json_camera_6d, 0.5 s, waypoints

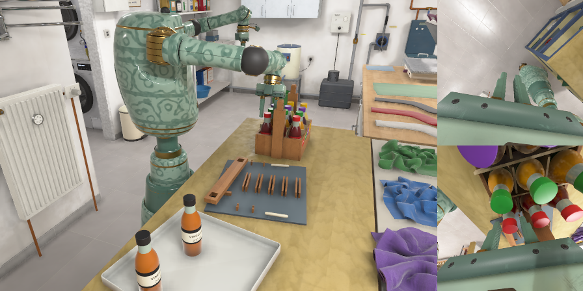R 195 -121 1247, -12 99 7, 92 14 -37, 40. L 139 -525 1790, 2 91 42, 9 42 -90, 16. Base. Camera 1440, -2 -91 -42
{"right": {"position": [0.195, -0.121, 1.247], "rotation": [0.377, -0.021, 0.926, 0.918, 0.141, -0.370], "gripper": 0.040}, "left": {"position": [0.139, -0.525, 1.790], "rotation": [0.996, -0.055, 0.073, 0.089, 0.417, -0.904], "gripper": 0.016}, "base": [0.000, 0.000, 0.000]}

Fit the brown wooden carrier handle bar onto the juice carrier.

{"right": {"position": [0.153, -0.151, 1.223], "rotation": [0.385, -0.098, 0.918, 0.918, 0.144, -0.369], "gripper": 0.040}, "left": {"position": [0.139, -0.525, 1.790], "rotation": [0.996, -0.056, 0.073, 0.089, 0.416, -0.905], "gripper": 0.016}, "base": [0.000, 0.000, 0.000]}
